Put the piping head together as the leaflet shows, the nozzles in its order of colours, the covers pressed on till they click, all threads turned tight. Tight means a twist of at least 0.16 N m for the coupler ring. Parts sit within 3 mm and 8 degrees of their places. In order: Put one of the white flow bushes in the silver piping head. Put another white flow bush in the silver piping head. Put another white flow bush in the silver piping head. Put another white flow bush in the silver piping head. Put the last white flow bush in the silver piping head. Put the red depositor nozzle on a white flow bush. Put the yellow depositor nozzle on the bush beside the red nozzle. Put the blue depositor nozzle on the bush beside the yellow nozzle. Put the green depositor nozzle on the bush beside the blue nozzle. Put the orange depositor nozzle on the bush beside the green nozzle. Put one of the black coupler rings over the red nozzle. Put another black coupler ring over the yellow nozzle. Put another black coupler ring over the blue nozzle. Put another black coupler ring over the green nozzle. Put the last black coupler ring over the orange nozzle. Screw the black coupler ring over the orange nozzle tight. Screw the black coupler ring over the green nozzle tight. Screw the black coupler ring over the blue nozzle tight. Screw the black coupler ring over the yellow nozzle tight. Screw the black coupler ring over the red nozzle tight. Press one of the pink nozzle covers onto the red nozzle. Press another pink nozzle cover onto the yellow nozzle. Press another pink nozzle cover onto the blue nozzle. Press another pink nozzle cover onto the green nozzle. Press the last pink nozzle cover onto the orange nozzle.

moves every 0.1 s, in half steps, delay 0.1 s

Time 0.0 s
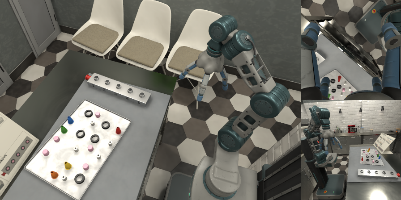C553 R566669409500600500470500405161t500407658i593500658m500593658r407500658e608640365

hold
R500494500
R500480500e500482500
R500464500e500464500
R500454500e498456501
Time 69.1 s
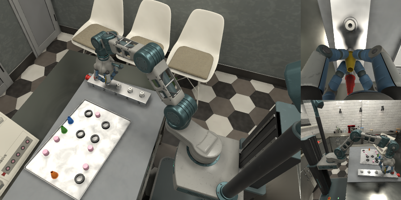C553 R452727462500600500407500463019t500481657i518500657m500518657r480500657e507646418

R502500499t500504499i494500497m500494498r506500498
Rt500501500i500500501m500501500r499500500
R500498500t500498500i502500500m500502500r498500500
Rt500496500i504500500m500504500r496500500
R500494500t500490500i511500499m500510500r491500500
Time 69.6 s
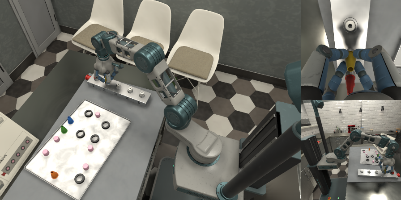C553 R452727462500600500407500463023t500479657i520500658m500520657r478500657e507646418

R500484500
R500462500i507500500
R497448495
R483448475
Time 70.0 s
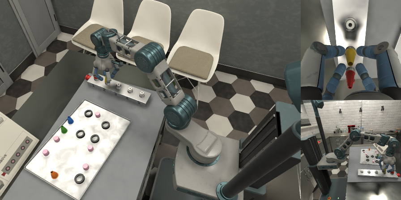C553 R452721462500600500407500463041t500470657i530500657m500529657r470500657e507645417

R467460450
R451474422500502500500
R441484405
R434492397499504498500
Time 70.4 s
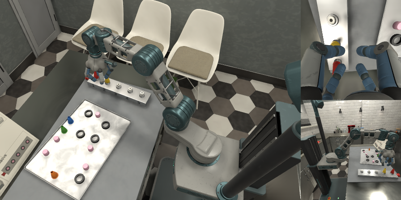C553 R444714449500600500407500464042t500470657i530500657m500530657r470500657e505643411

R434498397
R434500397500502500500
R434500397500502500500
R434504397500504500500
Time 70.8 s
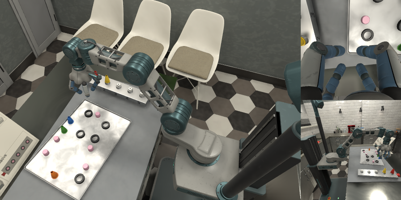C553 R429713426500600500406500466042t500470657i530500657m500530657r470500657e497644400

R435512399
R442524407
R450536420498502501500
R466544448
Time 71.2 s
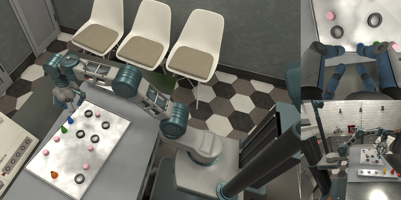C553 R416717405501600500405501468042t500470657i530500657m500530657r470500657e487650389

R483546475501502502500
R496528493
R500510500
hold
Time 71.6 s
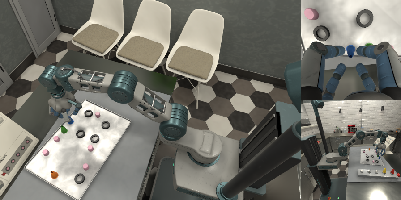C553 R413724400500600501405500469042t500470657i530500657m500530657r470500657e483653385

hold
R500526500
R500554500
R500562500
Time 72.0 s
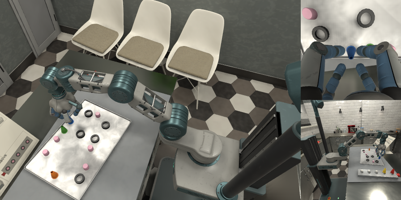C553 R413726400500600500405500469042t500470657i530500657m500530657r470500657e483653385

R500554500t500504500i496500500m500495500r504500500
R500536500
R500516500t500504500i495500500m500495500r504500500
R498504501t500504500i496500500m500495500r504500500
